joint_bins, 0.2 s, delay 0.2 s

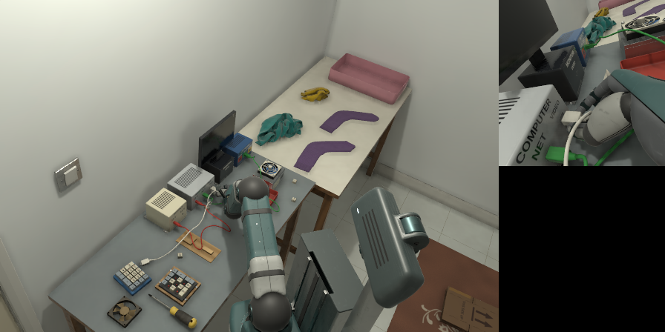R joints 97 61 92 -34 75, 10 -715 42, 50 -69 -52, -84 -53 -11, 6, tips 15 32 123, 15 61 125, 6 45 62. Torso joints 617. Base. Camera 396 516 1388, -29 -68 -68, -95 30 10

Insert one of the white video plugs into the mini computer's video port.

128 129 124 130 120 0 129 131 127 128 126 127 128 128 128 128 128 128 128
